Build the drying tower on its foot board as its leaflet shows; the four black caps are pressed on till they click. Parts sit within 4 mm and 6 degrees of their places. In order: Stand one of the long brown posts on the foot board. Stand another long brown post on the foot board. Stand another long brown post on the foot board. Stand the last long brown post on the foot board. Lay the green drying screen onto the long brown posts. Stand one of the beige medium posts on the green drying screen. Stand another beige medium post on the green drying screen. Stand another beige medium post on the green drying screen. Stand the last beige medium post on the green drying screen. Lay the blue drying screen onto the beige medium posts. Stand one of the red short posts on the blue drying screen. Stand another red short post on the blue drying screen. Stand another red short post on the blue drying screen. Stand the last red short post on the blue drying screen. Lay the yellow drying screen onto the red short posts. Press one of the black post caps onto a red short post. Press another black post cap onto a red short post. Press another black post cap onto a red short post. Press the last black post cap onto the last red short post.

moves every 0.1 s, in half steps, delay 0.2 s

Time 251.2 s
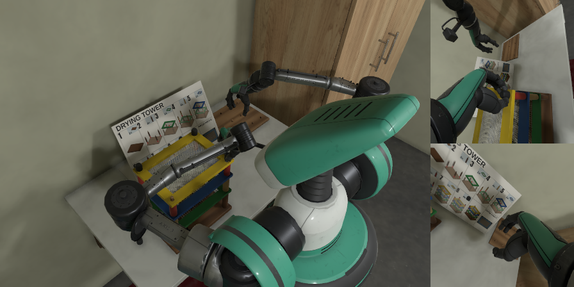C545 R528718515503600497429505570046t515516625i524577625m506577625r490541566l478539560e628674481 L517709448471596504485500401013t514467623i524439625m506439625r490458556l478459551e457674374

Lt503473488i498514495m500514493
L500504500t504467484i497517493m500517491
L500510500t505466484i497518493m499518491r500499500
L500516500
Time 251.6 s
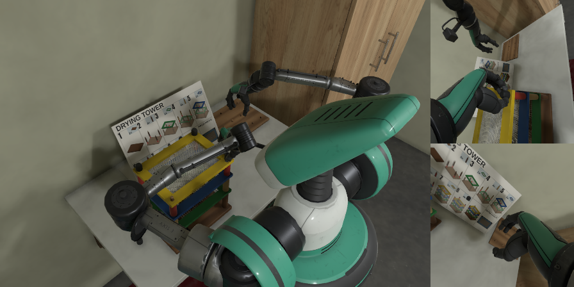C545 R528718515503600497429505570046t515516625i524577625m506577625r490541566l478539560e628674481 L517709448471596504485500401013t514467623i524439625m506439625r490458556l478459551e456674374

L500520500t505468484i496517493m499517491
L499524499t506469486i496514495m501516492
L497526500t506471487i497513495m501515492
L497526500t506471488i498512496m499514494
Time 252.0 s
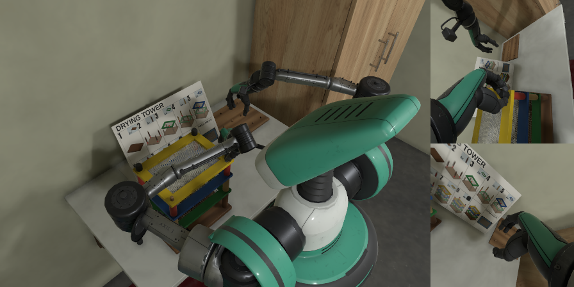C545 R529717515503600497429505570046t515516625i524577625m506577625r490541566l478539560e628674481 L517709448471596505485501401010t513466623i524441624m505440624r490457556l478459551e456675374

Lt506472488m499513494
Lt505473489i497510496m499512494
L497518500t505474490
L497512500t505475490i498510497m500511495
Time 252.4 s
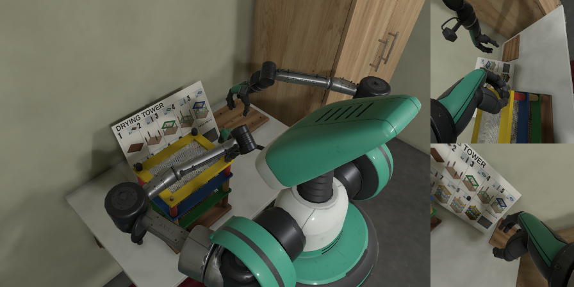C545 R529718515503600497429505570046t515516625i524577625m506577625r490541566l478539560e628674481 L517710448471596506485502401011t512467623i524442624m505440625r490457556l478459551e456675374

L497504500t506475490m500512495
L497500500
L497496500
L500492500
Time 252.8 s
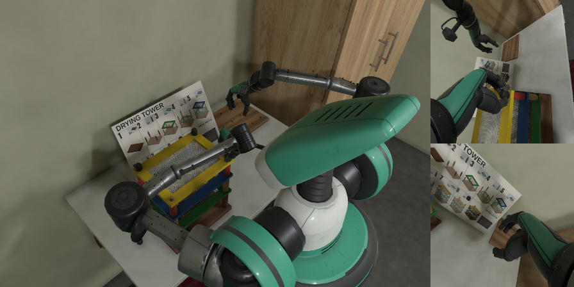C545 R528718515504600497429505570046t515516625i524577625m506577625r490541566l478539560e628674481 L517709448471596505485500401011t513467623i524441624m505440625r490457556l478459551e456675374

L500492500t504476491i497512496
L500494500t503477491
Li497511496
Lt503478492m500512494
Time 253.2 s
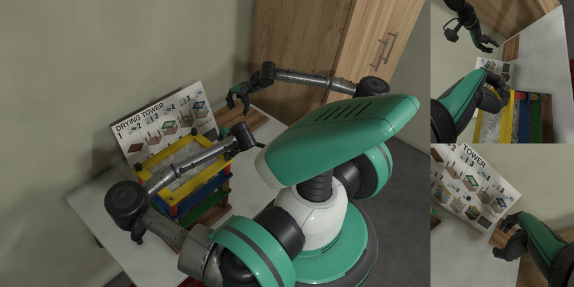C545 R528718515503600497429505570046t515516625i524577625m506577625r490541566l478539560e628674481 L517708448471596504485500401012t513466623i524440625m506439625r490457556l478459551e456674374

Lt504479492
hold
L501502499
L501506499
L501510499t502485495i499507498m500508496r500500499
L501512499
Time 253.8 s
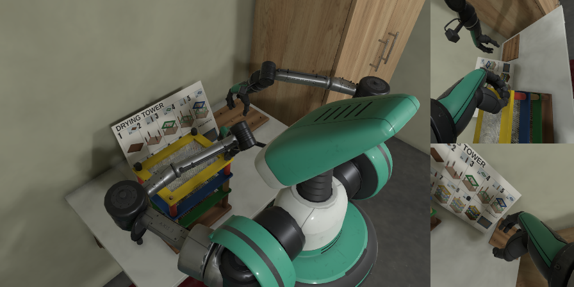C545 R528718515504600497429505570046t515516625i524577625m506577625r490541566l478539560e628674481 L517708448471596504485500401012t513467623i524440625m506439625r490457556l478459551e456674374

L500512500
hold
hold
L499504499t502486496i498506498m500507497
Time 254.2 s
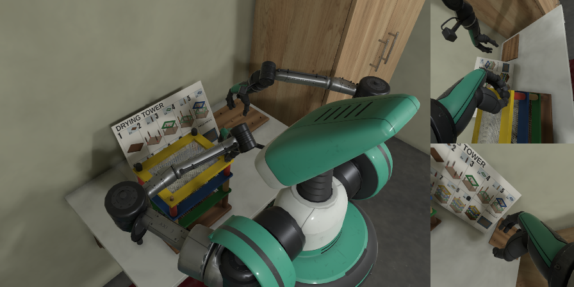C545 R528718515503600497429505570046t515516625i524577625m506577625r490541566l478539560e628674481 L517709448471596505485500401012t513467624i524440625m506439625r490457556l478459551e456675374

Lt501495499i499502499m500502499
L500502500t500501500i500499500m500499500
L500502500t500501500
Lt500502500i500498500m500498500
L500498500t500502500i500497500m500498500
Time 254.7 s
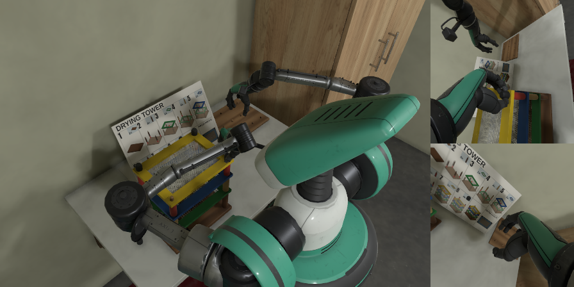C545 R528718515504600497429505570046t515516625i524577625m506577625r490541566l478539560e628674481 L517709448471596504485500401015t513469624i524439625m506438625r490457556l478459551e456675374

L500482500t501505500i500493500m500494500r500501501l500501501
L497464497t501508500i500490501m500491500r500501502
L480450490500498497500t502507500r500502506l501502505
L455448481500496494500r500501504l501501504
